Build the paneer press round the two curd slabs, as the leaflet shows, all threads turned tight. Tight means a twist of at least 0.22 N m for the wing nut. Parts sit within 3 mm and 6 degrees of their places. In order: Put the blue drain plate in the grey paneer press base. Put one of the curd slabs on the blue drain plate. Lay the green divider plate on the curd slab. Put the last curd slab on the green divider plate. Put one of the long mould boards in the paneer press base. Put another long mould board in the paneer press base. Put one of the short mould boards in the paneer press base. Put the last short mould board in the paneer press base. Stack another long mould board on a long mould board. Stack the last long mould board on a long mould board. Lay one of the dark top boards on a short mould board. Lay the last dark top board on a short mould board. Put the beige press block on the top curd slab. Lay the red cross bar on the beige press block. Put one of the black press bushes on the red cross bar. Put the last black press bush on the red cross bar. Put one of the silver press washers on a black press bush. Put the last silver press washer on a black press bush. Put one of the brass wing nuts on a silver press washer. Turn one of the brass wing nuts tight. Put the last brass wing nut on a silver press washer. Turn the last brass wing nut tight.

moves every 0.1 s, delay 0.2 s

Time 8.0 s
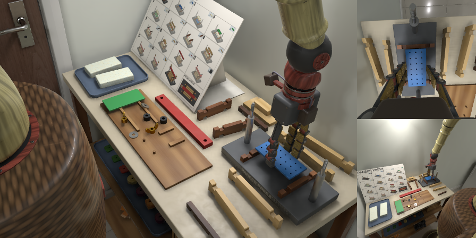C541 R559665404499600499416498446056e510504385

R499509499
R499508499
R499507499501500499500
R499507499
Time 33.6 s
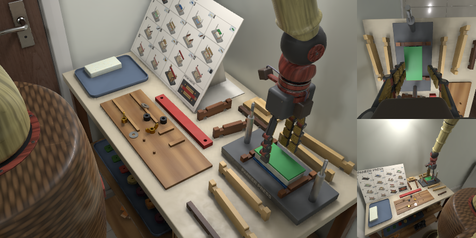C541 R552659405500600499418500442066e503498385

R443499506500490501500
R443498507500490501500
R444499509500489501500
R445499513500488501500
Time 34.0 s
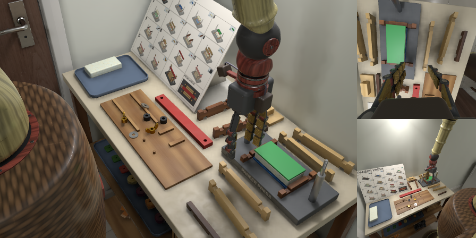C541 R527658409500600499428500430066e494492390

R447499518501488501500
R449499523501487501500
R452499529500486501500
R455498534500485500500
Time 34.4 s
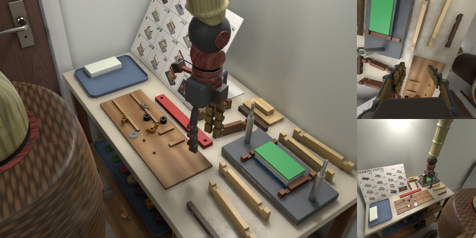C541 R506659418500600499443500418066e484489399

R459498538501485500500
R463498542501485501500
R467499545501485501500
R469499547501485501500
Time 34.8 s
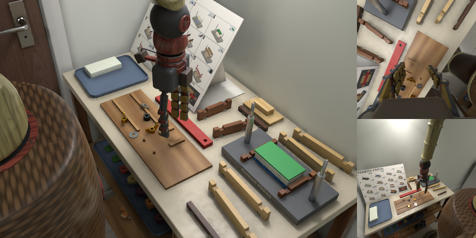C541 R491658432501600499459499409066e472488411

R469499547501484501500
R469498548501484501500
R469498548501484501500
R470498548501485501500
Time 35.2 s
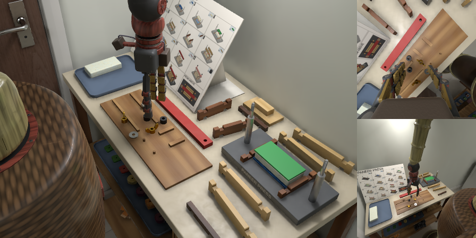C541 R478659452500600499481499402066e461490422

R470498549501485501500
R469498549501484500500
R469498548501484500500
R469498548501484501500
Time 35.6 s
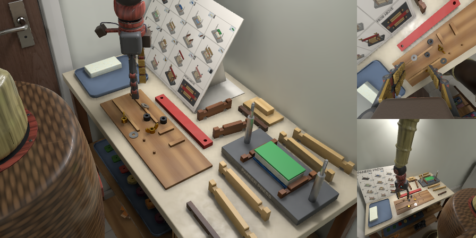C541 R464659475501600499506499400066e450494431

R470498547501485501500
R470498548501485501500
R469498547501485500500
R469498547501484500500
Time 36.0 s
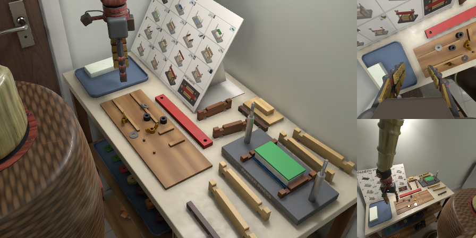C541 R452659495500600499528499404066e441499440

R469498547501484501500
R471498545501485501500
R475500538501487500500
R479503530501490500500
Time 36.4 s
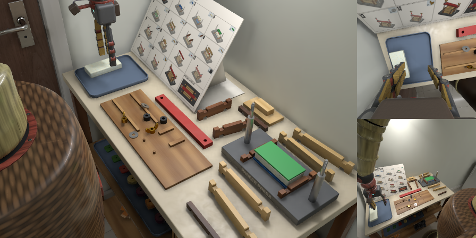C541 R440659515500600499548499412066e432507447

R487509518501494501500
R494512508501497501500
R499509501
hold
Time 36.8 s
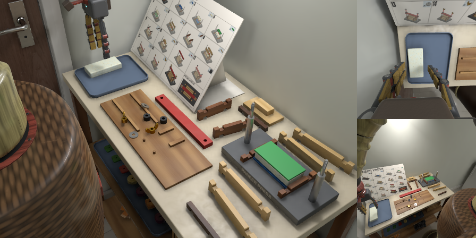C541 R435663522500600499555499417066e429514452

hold
hold
R499507498
R499516498
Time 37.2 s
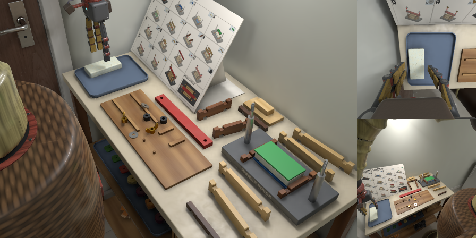C541 R435664522500600500555500417066e429515452

R499519497
R500513499
R500511498
R500511498
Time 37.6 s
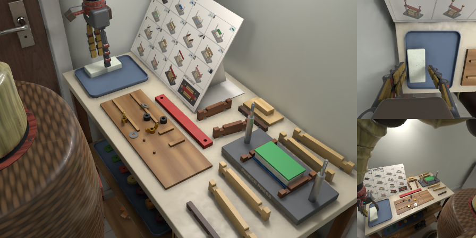C541 R435671522500600499555500417066e429520454

R499509498
R499505499
hold
hold
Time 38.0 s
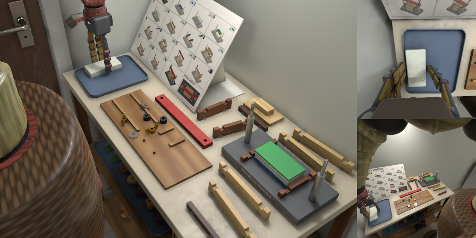C541 R435675522500600500555500417066e429523455

R500499498500500500485
hold
hold
hold
hold
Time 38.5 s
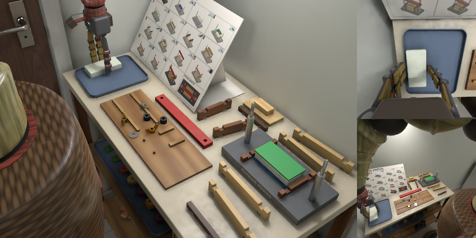C541 R435675522499600500555500417063e429523455

hold
hold
hold
R501487497
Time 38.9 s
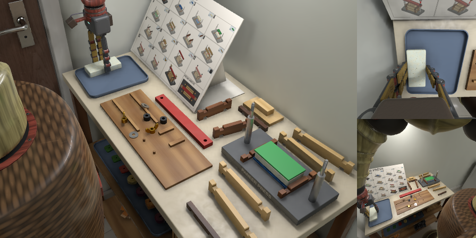C541 R435675522499600500555500417053e429523455

R502473495500501499500
R508462489501504499500
R515463478500507500500
R525473466499511500500
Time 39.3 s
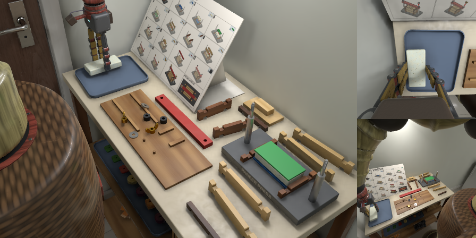C541 R436667520500600500553500415052e430515452

R531483460499514500500
R534492455499515500500
R535492455500515500500
R534492454500516500500
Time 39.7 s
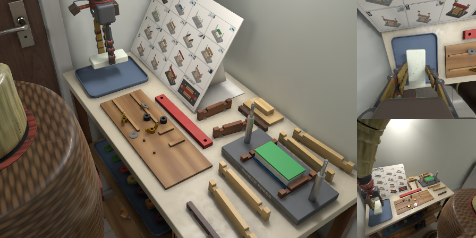C541 R448659505500600500537500407052e437504444

R534491455500516500500
R534492455499515500500
R535493454499515500500
R534493454499515499500
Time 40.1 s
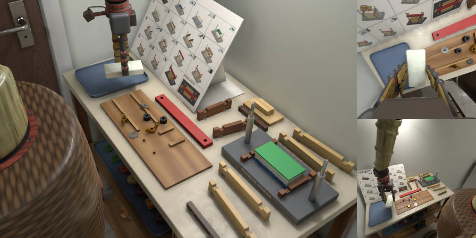C541 R461657488499600501518501402052e447496435

R534492455499515499500
R534492455499515499500
R535492455500516500500
R535493454500516500500
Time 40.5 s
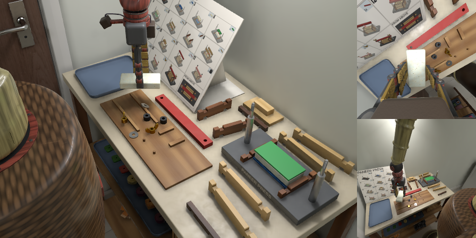C541 R477655467500600500494500400052e456490425

R535492455500515499500
R534492455499515499500
R534492455499515500500
R535492455499515500500
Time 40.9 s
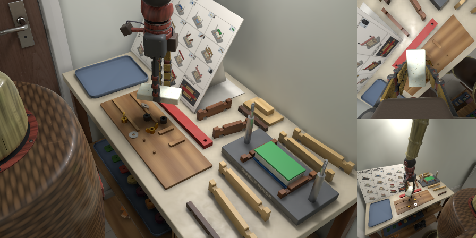C541 R491652449500600501471501404052e466486414

R536493455499515499500
R538493457499515499500
R540492460499515499500
R544492465499515500500
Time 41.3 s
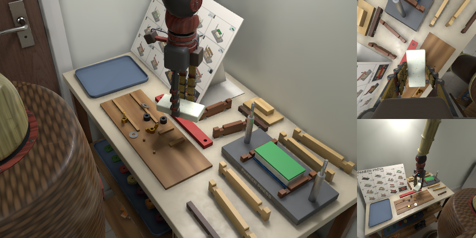C541 R504650432500600501454500411052e476484402

R547493468500515500500
R550493471500514499500
R552493475499513499500
R553493479499512499500
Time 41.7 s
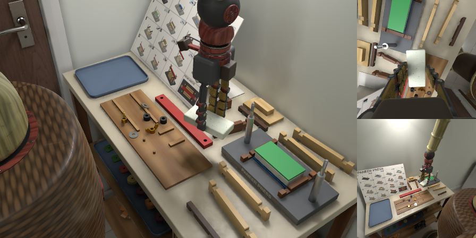C541 R522648418499600501436500423052e485484391

R554494482499512499500
R553495483500512499500
R550499484500511499500
R540510487500508499500
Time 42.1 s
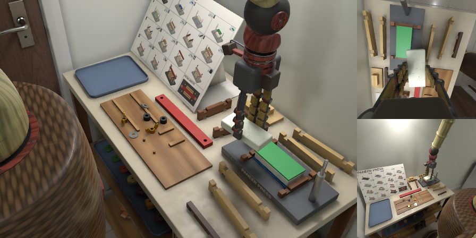C541 R546646408499600501422500438052e494488384

R528519491499506499500
R514522495
R506518499
R500510500
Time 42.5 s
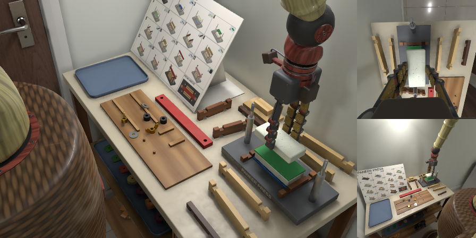C541 R559653404499600500416499446052e503497382

hold
hold
hold
R499502500502500500500
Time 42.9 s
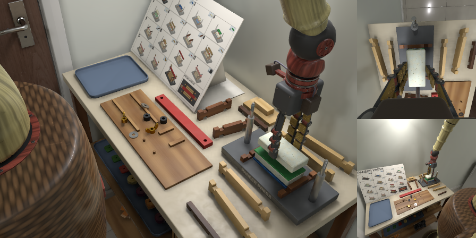C541 R559656404500600500416500445052e504499383

R499505500503500501500
R499508499
R499508498
R498506498
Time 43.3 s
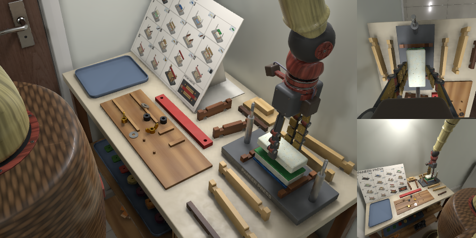C541 R560658404499600502416501445052e505501382

R499503499
hold
R499499499
hold
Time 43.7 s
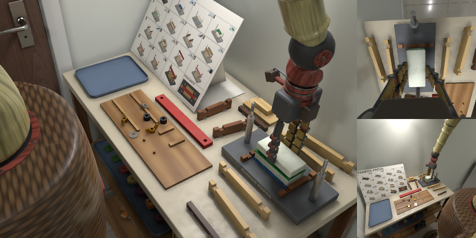C541 R559661404499600502416501445052e506503383

hold
hold
R499498499500500500511
hold
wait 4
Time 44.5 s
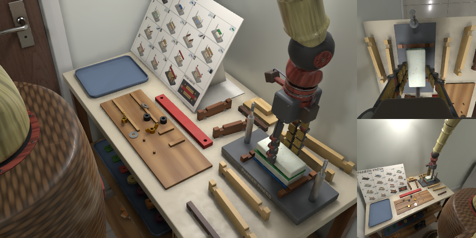C541 R559661404499600502416501445053e506503383

hold
hold
R499488499501500500460
R500477499
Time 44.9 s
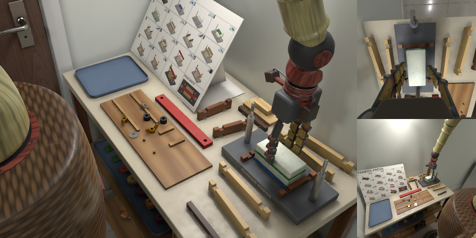C541 R559661404499600502416501445063e506503383

R507475498500501500500
R514483497
R528494498499500500500
R540503498
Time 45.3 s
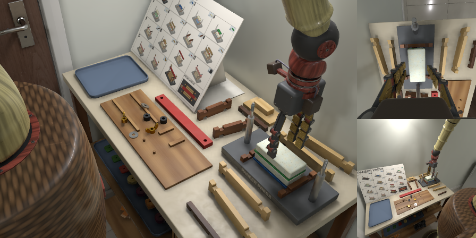C541 R562653404499600503416501446059e504498381

R547508498499500500500
R548509497499500499500
R541509497499500499500
R531511497499500499500
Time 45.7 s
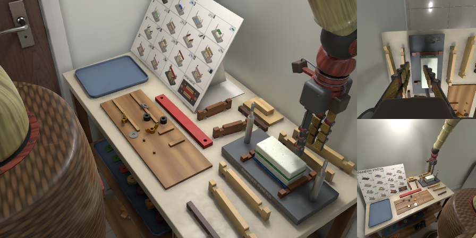C541 R578655403499600501416499446031e512509380

R518512498
R507513499
R501508500
hold
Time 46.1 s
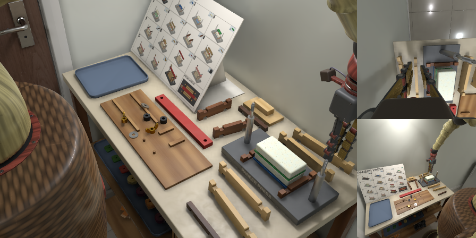C541 R590661402498600500416499446023e517518380

hold
hold
hold
hold
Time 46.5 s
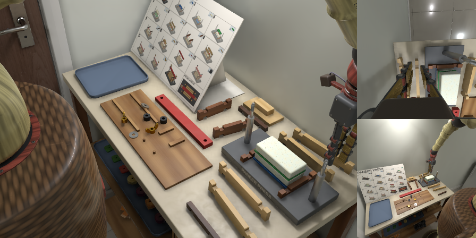C541 R590663402499600500416500446023e518519380

hold
R498498500
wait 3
R499508499
R499517499500500499500
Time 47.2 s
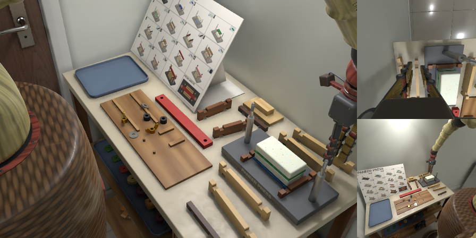C541 R590663402499600500416500446023e517519380

R498519499
R499513500
R499510500
R498511499
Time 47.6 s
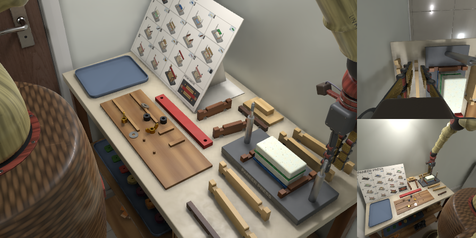C541 R590670402500600500416500446023e519524381

R499508499
R500504500
hold
hold
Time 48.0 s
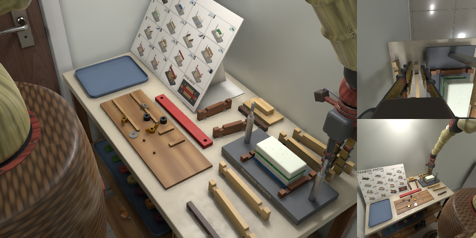C541 R590674402500600500416500446023e520527381

R499498499500500500484
hold
hold
hold
hold
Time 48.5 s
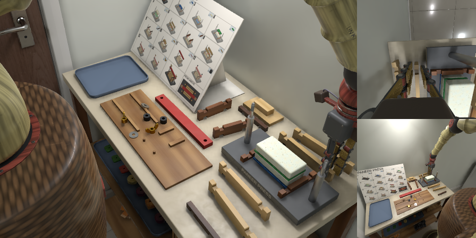C541 R590674402500600500416500446017e520527381

hold
hold
R499498500500500500495
hold
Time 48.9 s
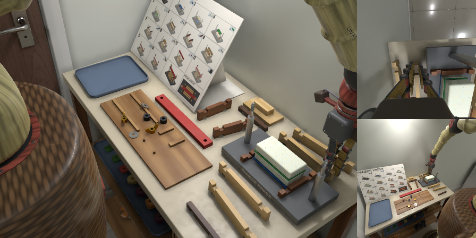C541 R590674402500600500416500446011e520527381

hold
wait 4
R497486498
R495472497
R487460492
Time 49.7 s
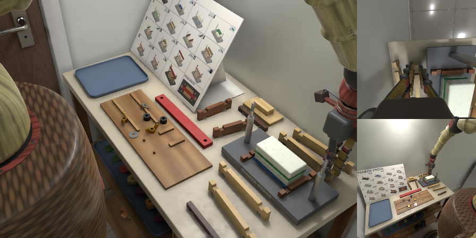C541 R589671402500600500416500446011e519526381

R478458487
R474460484
R475464484
R480473488499499501500
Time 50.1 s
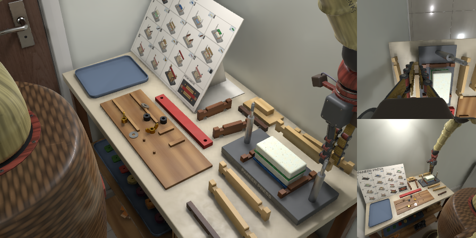C541 R581655397501600500416501446011e513509378

R487482492
R494491496
R497496498
R499498500
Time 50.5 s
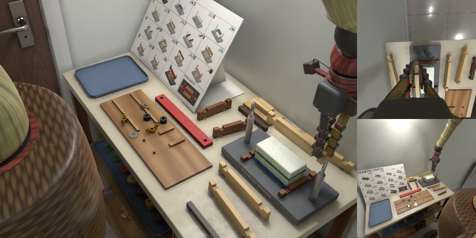C541 R576649394500600499416500445011e508500376

hold
R499499500
R499503499501501500500
R500509500
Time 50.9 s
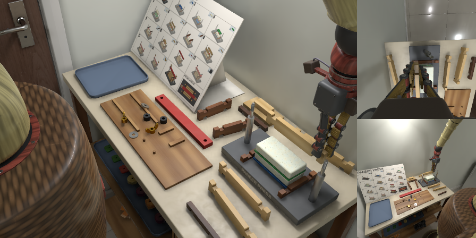C541 R576649395500600499416500445011e508500376

R500513500
R500514500
R499514499
R499514499
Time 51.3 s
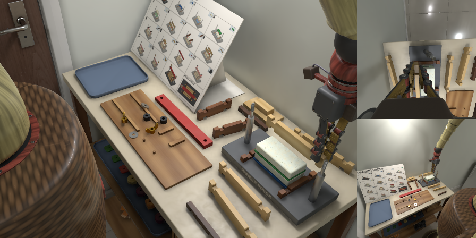C541 R577655395500600500416500446011e510504376

R499513500
R498512500
R498510499
R498508498
